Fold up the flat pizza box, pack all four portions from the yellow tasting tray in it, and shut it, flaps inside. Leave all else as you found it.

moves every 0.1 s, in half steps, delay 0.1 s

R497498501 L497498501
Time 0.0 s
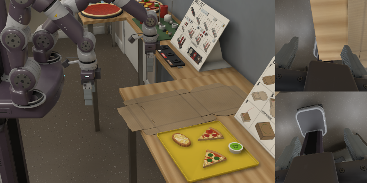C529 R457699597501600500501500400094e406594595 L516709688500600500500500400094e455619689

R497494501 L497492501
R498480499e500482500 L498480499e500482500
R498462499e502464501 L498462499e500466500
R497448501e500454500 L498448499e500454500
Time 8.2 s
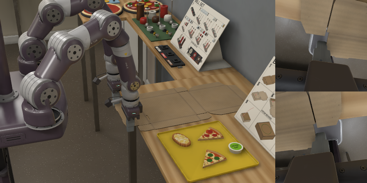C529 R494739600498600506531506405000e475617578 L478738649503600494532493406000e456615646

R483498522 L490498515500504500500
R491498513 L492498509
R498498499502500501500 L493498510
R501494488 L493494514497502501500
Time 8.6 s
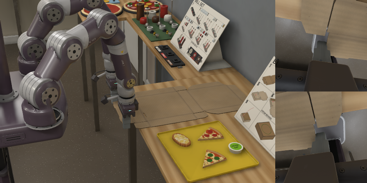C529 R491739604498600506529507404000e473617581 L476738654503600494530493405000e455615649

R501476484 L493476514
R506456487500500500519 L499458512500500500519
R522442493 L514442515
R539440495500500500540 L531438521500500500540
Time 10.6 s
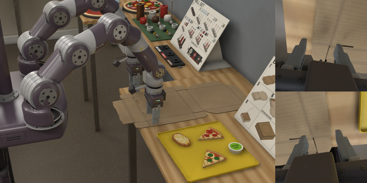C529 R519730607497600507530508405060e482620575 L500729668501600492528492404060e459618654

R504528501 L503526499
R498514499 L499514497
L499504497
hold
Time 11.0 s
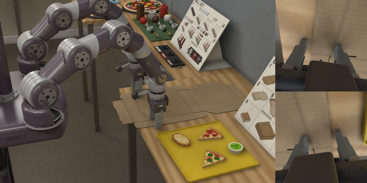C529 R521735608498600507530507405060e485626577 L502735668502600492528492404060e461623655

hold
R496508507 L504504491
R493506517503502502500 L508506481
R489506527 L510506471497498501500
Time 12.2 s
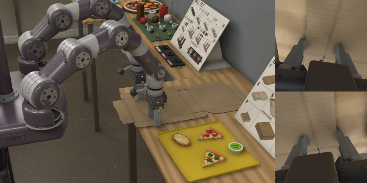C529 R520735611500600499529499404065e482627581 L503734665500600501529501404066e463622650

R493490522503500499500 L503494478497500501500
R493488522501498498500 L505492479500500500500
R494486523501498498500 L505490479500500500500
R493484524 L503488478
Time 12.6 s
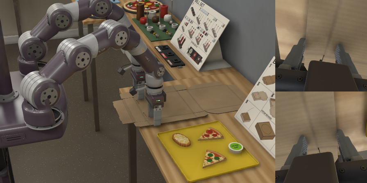C529 R520734611501600495529495404065e481627582 L503733665498600505529505404066e463621648

R493484524511498502500 L504486476491500499500
R493484524515498503500 L504488476488500497500
R494488520515500503500 L502494482486500495500
R500502500515500503500 L497506501486500495500
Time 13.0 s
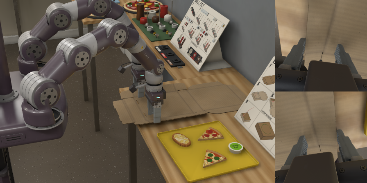C529 R520731612501600496529496404065e481625582 L504730664499600504529505404065e462619648

R505514482517498504500 L492516519483500496500
R506518480517498504500 L491522520483500496500
R502514482512500503500 L493520514489500495500
R498508489508500503500 L495512504
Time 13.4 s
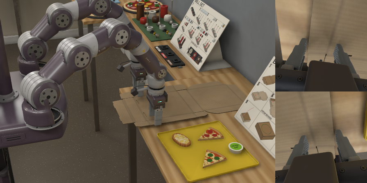C529 R521733609499600504530504405060e483625578 L503733667501600495528495404060e462621653

hold
hold
hold
R494494515485502497534 L498498499498500499500
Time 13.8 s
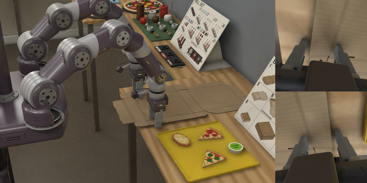C529 R521734608498600508530508405060e484625577 L502735668502600493528493404060e461623654

R491490528474502492500 L498496499497500501500
R492502523478500493500 L498498499
R494520508 L499500494
R498518499 L501500484498500499500
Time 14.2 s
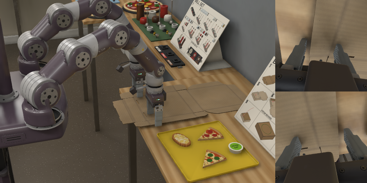C529 R520734612501600495529495405094e481628582 L502735668502600492528492404060e461623655

R499516494 L505498479
L506490485498500499500
L505480489494500498500
L503474488488500497500
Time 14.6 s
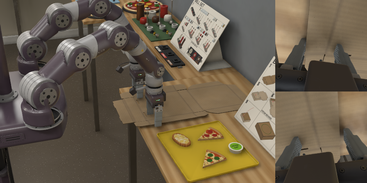C529 R520734613501600497529497405093e482628582 L503734666502600491528491405062e461622653

L505470486483500496495
L507470483482500495500
L507468478480500494493
L508470474480500494500
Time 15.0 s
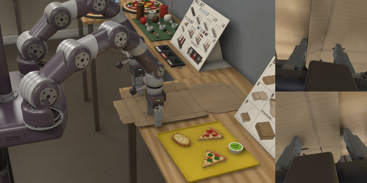C529 R520734612501600497529497404093e482629582 L503728664505598480528480406053e459619656

L509476470480500494494
L510484468482500495500
L512492465485500494494
R495514497496500499500 L510502463486500495500
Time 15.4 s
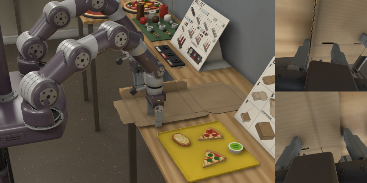C529 R520734612501600497529497404093e482629582 L505724658509594468527467409042e458618656

L510510463488500497495
L509522465
L507530468496500499500
L505536475
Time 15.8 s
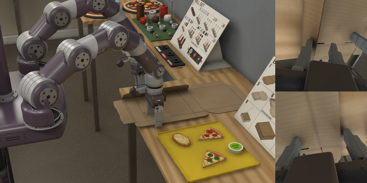C529 R520734612501600497529497404093e482628582 L507725653511592463526462411037e460620655

L502538482
L501536484
L501532488
L498512496
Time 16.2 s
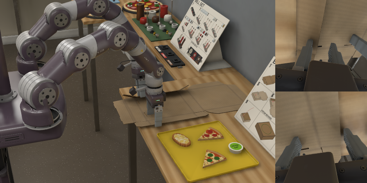C529 R520734612502600497529497404093e482629583 L508728650512592464526462411037e461622654

L494492508
L488478525497500501500
L484470542502500501493
L477468552506500502500
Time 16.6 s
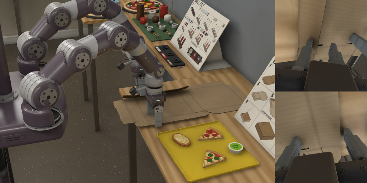C529 R520734612501600497529497404093e482628582 L507726652511592463526461412037e460620655

L466468557506500502470
L451476558
L438494552502500501500
L434534526499500502500
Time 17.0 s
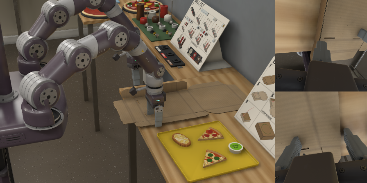C529 R520734612501600497529497404093e482628582 L499720665510594466527465410000e452615661

L441564494
L457562464502500501500
L476538445506500502500
L498516438514500505500
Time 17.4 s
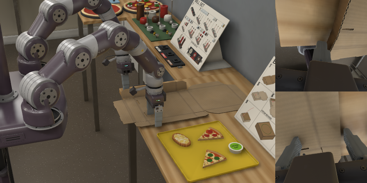C529 R520734612501600497529497404093e482628582 L488731663510594466527465410000e452618661

L517506439520500506500
L537506445523502508500
L554508459525502510500
L568498488522500507500
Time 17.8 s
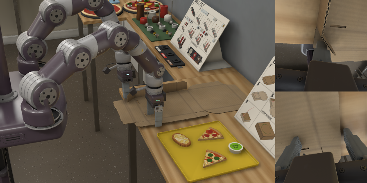C529 R520734612501600497529497404093e482629582 L492732653506597478528477407000e457616652

L568498507517500504500
L555498523509500501500
L543498529504500501500
L561488524
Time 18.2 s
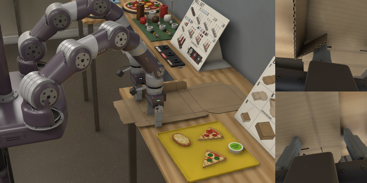C529 R520734612501600497529497404093e482628582 L505732652502600491529490405000e463620646

L579476515501500498510
L570464514505500496500
L551456518510500492532
L546450529515500488500
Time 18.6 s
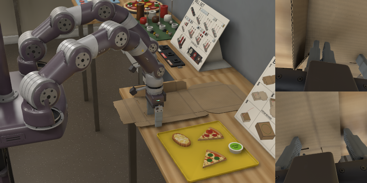C529 R520734612501600497529497404093e482628582 L518728656503600492529492405010e467625646

L554452539518500488539
L559470545516500491500
L558490546513500495526
L545500537511500495500
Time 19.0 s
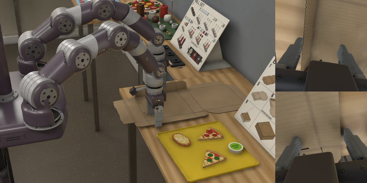C529 R520734612501600497529497404093e482628582 L531719665510599504528501404091e469627646

L531502526
L515502513504500498500
hold
hold
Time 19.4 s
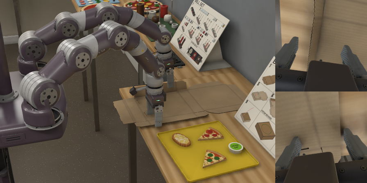C529 R520734612501600497529497404093e482628582 L536719669511599508528504404094e470632647

hold
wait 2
L499500502
hold
hold
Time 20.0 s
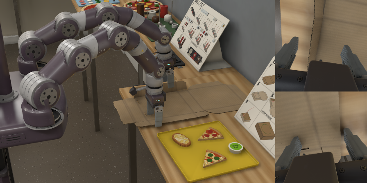C529 R520734612501600497529497404093e482628582 L536719670512599508528505404094e470632647

hold
R499496497 L500514500
R507480500496500499500 L500530500
R541478511504500498500 L500546500
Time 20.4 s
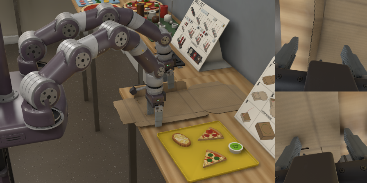C529 R520734612501600496529496404094e482628582 L537722670511599508528505404094e470632647

R573488520512500496500 L501552498
R591498523515500496500 L501554496501500498500
R592502524515500496500 L501546496
R575510524514500497500 L499534497
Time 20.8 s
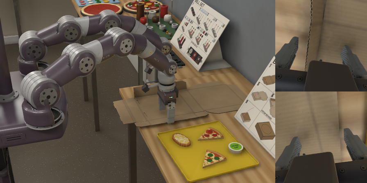C529 R535732617503600504529503404094e486634581 L537732670512599508529505404094e472640648

R550516522511500498500 L498524499
R524512521 L496524499
R507504522504500498500
R500492517506500499500
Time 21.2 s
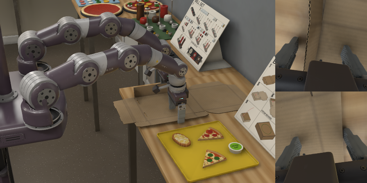C529 R544734621503600509529508405094e491648580 L538734670513599506528502404093e473643648

R498480513507500500500
R498472513513500502500
R499468512517500504492
R498466513520500506500
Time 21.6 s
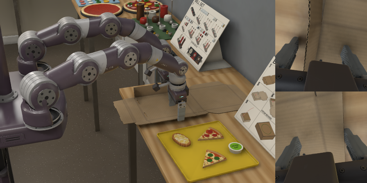C529 R544730622502599515529513405094e491645579 L538734670513599506528502404093e473643649

R496468517520500506486
R497472519521500505500
R493478524521500505486
R494486527520500506500
